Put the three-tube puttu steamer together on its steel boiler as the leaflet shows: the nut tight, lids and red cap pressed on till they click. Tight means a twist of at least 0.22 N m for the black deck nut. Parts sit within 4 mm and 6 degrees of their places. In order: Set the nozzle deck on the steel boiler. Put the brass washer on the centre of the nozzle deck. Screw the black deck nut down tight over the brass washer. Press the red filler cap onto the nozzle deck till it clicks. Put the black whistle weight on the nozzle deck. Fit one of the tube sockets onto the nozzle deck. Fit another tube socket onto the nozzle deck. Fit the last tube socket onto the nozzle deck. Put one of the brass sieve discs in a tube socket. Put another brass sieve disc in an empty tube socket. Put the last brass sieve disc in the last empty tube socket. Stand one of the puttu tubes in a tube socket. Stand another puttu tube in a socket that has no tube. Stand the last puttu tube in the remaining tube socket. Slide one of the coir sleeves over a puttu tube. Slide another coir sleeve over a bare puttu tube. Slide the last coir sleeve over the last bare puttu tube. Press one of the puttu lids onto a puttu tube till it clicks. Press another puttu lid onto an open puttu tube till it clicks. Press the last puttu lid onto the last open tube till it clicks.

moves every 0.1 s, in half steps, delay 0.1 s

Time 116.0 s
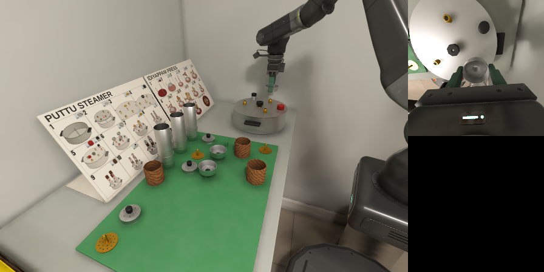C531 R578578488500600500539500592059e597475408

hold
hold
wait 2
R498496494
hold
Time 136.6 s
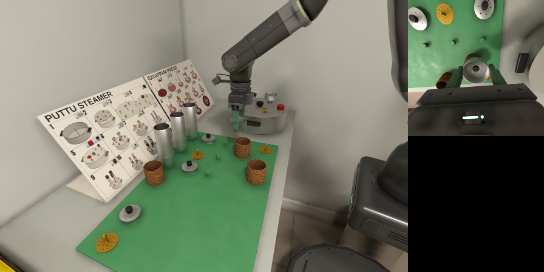C531 R530585416500600500539500592059e578463369

R566482580
R566482580
R567482577
R567482577
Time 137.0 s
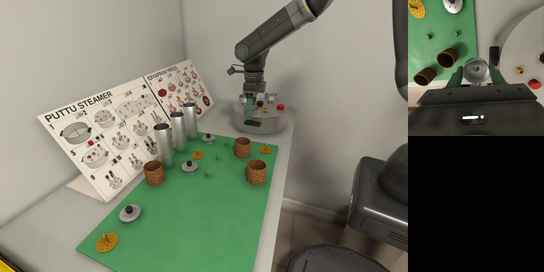C531 R544581434500600500539500592059e585462377

R565482578
R563484574
R558484565
R550488556
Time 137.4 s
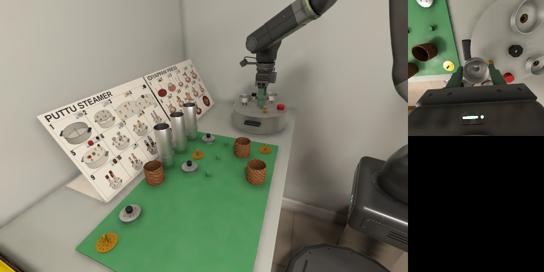C531 R557578449500600500539500592059e591463385

R534496538
R519504521
R509502507
hold
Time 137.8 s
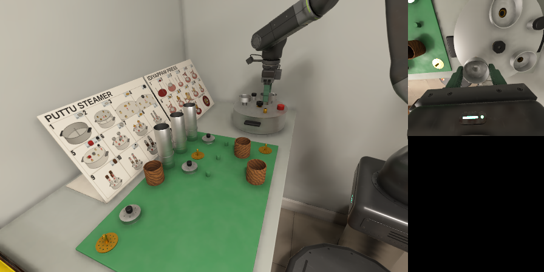C531 R565578459500600500539500592059e594464390

hold
R499498498
hold
R499502498
R501504497
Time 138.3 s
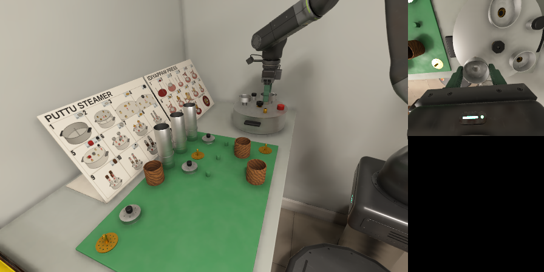C531 R565578459500600500539500592059e594464391

R501504497
R501504497
R501504497
R499504498
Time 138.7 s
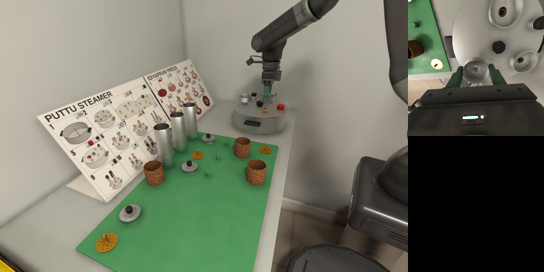C531 R565579459500600500539500592059e594465391

R499506498
R501508497
R501510497
R501512497
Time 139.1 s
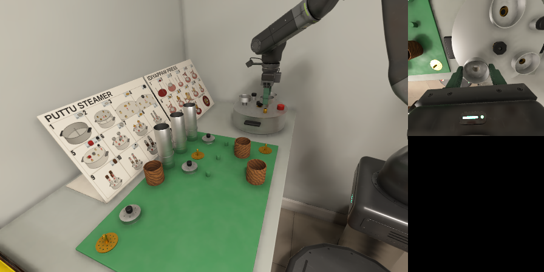C531 R565581459500600500539500592059e593465392

R501518497
R499520498
R502522499
R502518499
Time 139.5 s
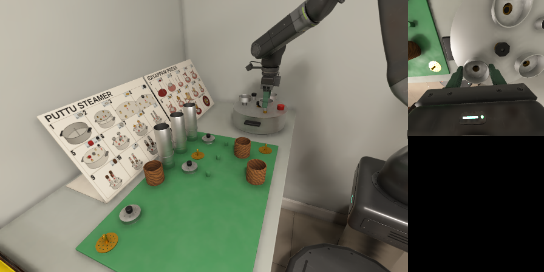C531 R565586459500600500539500592059e592467394

R502508499
R502500499
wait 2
R502500499500500500515
hold
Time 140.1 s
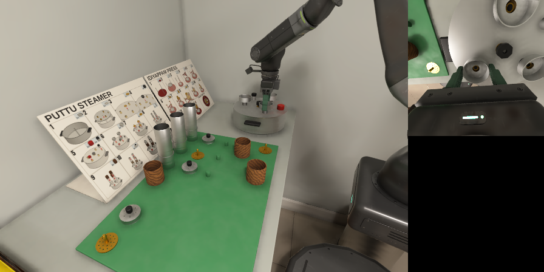C531 R565588459500600500539500592059e591468395

hold
hold
hold
hold
R501486497
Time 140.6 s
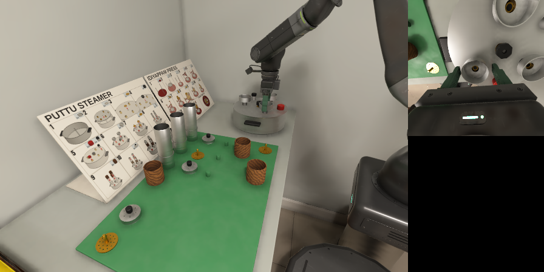C531 R565588459500600500539500592074e591468395

R501464497
R500446494500500500497
R499438486
R495450470
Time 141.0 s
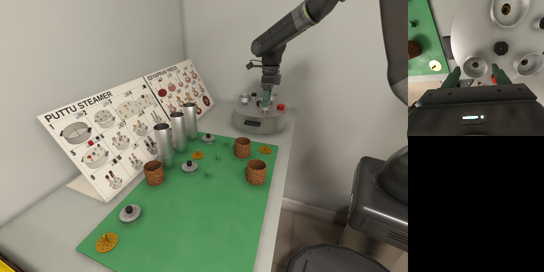C531 R565582459500600500539500592074e593465392

R490478448500500500492
R486506426500500500481
R481522409
R480528398500500500488
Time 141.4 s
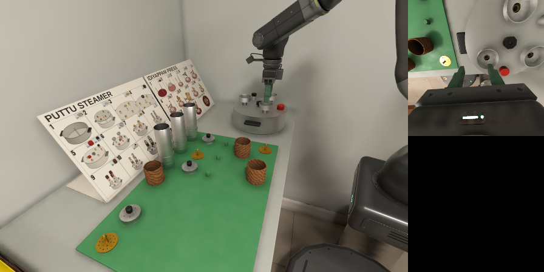C531 R563576448500600500539500592052e595460383

R481528398
R483532401500500500489
R484542405
R486552422499500503497
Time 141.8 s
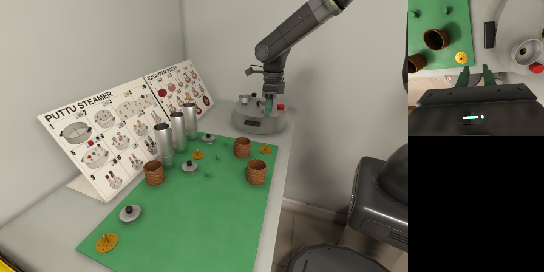C531 R558583426501600500539499592029e593457373

R490564448
R495562472
R498548490500500500500
R501528497
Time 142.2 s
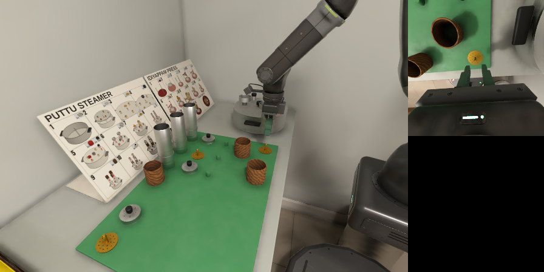C531 R556597414500600500539500592026e586460373

hold
R502500499
hold
hold
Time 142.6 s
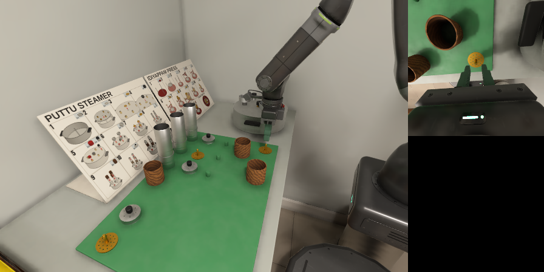C531 R556600414500600500539500592026e583462375

hold
R501500497
hold
hold
R499498498
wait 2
R502514499
R503530501
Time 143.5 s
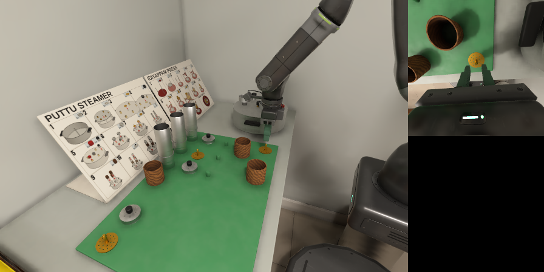C531 R555601413500600500539500592026e583462374

R503542501
R502544499
R501536497
R502522499
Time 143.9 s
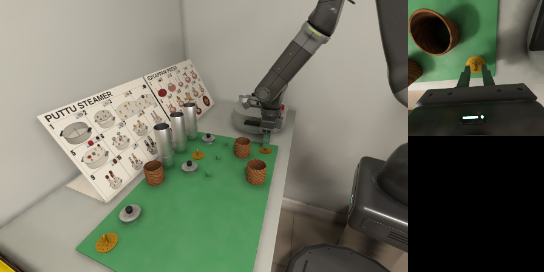C531 R556610414500600500539500592026e577467379

R502510499
hold
hold
R500498500500500500474
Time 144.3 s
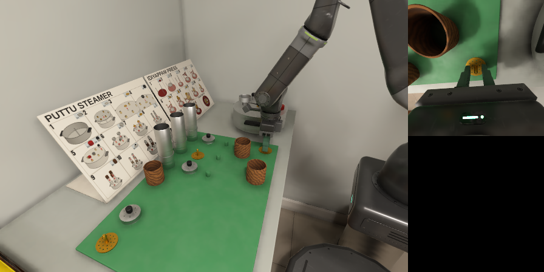C531 R556612414500600500539500592026e575469380

hold
hold
hold
hold
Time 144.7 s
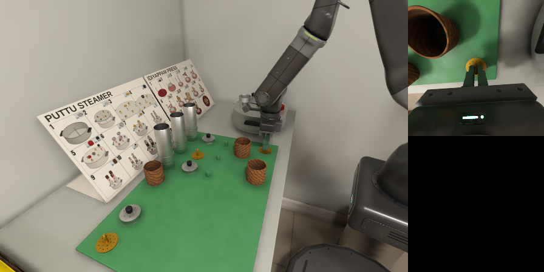C531 R555612414500600500539500592006e575469380

hold
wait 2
R501478497
R502452499
R504426505
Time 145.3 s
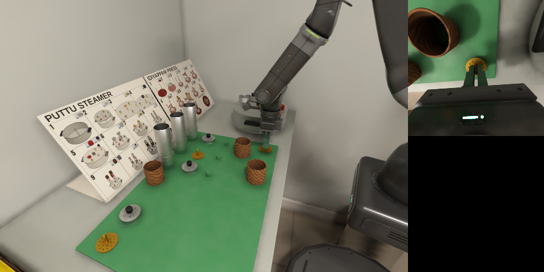C531 R555609414500600500539500592006e576468379

R507410512
R510406526
R514412542
R519426559
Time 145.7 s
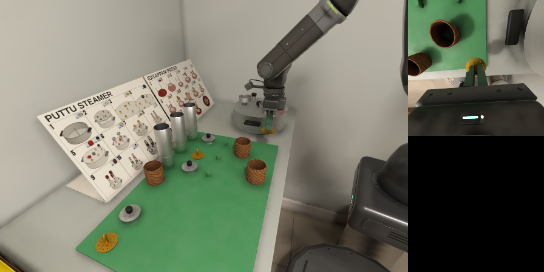C531 R557590418500600500539500592006e589459372

R523440575
R527456586
R529470592
R530478593
